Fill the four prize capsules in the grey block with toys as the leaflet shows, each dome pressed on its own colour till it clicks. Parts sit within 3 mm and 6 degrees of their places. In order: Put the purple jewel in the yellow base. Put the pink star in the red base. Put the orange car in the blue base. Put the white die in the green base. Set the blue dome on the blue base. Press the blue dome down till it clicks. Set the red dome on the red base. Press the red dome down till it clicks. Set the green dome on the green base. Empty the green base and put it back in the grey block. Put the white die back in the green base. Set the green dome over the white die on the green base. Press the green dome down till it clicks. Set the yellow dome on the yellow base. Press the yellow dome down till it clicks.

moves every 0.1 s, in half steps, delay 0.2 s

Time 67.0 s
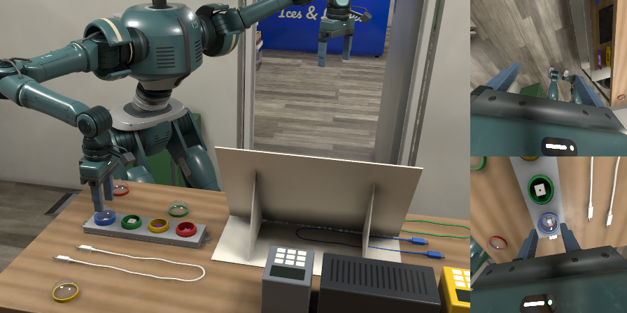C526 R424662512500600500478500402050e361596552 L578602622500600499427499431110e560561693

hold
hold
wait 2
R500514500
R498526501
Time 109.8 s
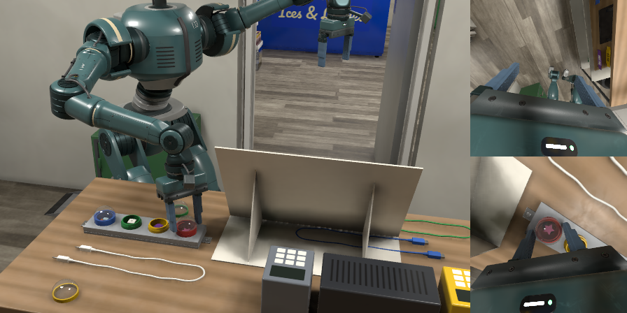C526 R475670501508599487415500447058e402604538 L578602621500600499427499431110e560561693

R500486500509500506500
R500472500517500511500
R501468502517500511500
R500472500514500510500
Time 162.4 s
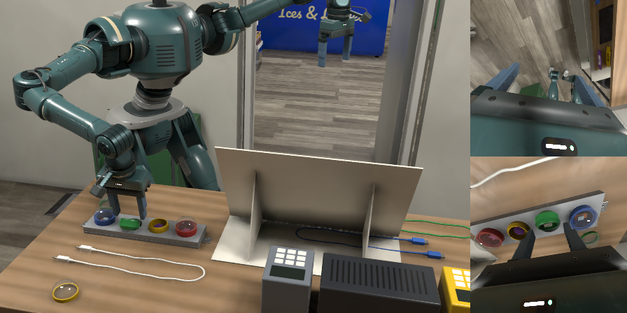C526 R441668508504598520402500522057e379600542 L578602621500600499427499431110e560560694

hold
R500504500500500500497
R500500500
hold
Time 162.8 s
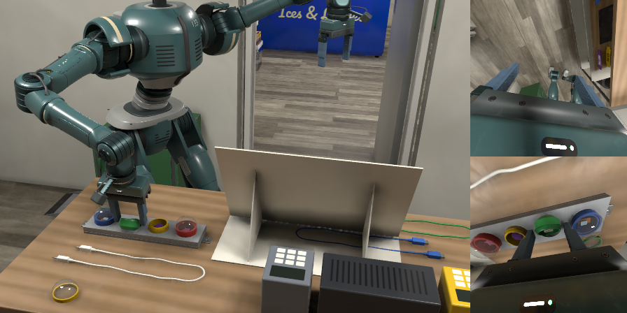C526 R441671507504598520402500522057e380602542 L578602621500600499427499431110e560560694

R500498500500500500497
hold
R500500500500500500497
hold
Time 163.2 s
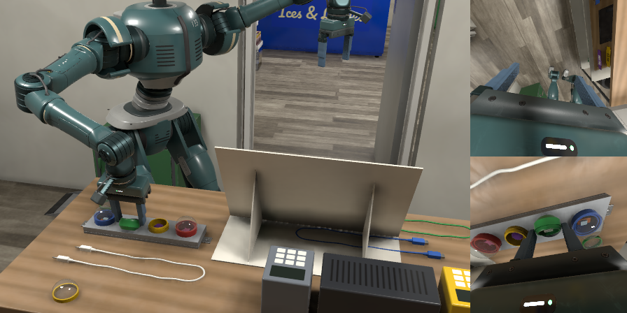C526 R441671508504598520402500522051e380602542 L578602621500600499427499431110e560560694

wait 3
R500482500
R501460502497500499500
R505444511487500502500
R508442523473500506500
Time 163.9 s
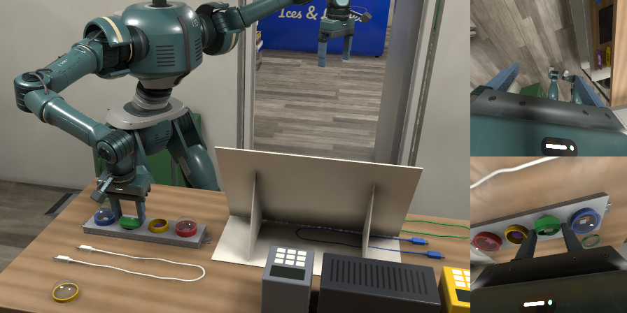C526 R441669507504598519402500522050e380601542 L578602621500600499427500431110e560560694

R514460536465500509500
R517484544462500508500
R519498547461500509500
R519502547461500509500
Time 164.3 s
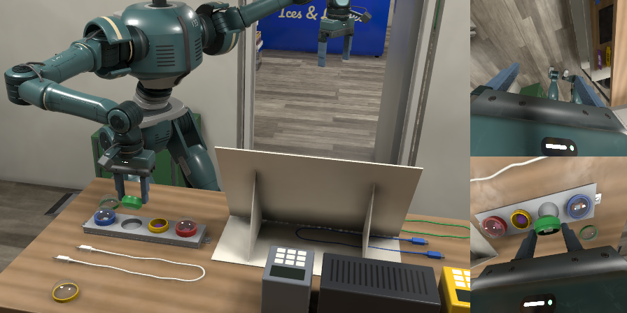C526 R443659513500600499402500522050e374597544 L578602622500600499427499431110e560560694

R519502547462500508500
R518506548462500508500
R518514546461500509500
R516524542463500510500
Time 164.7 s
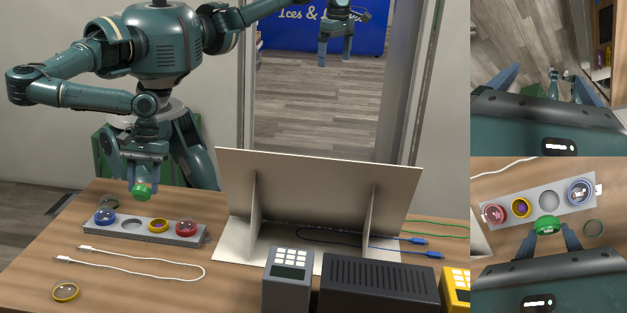C526 R447659523494595470402500522050e375598544 L578602621500600499427499431110e560560694

R512528528473500506500
R506530513481500503500
R501524502479500504500e527514494
R499516498471500507500e534516494
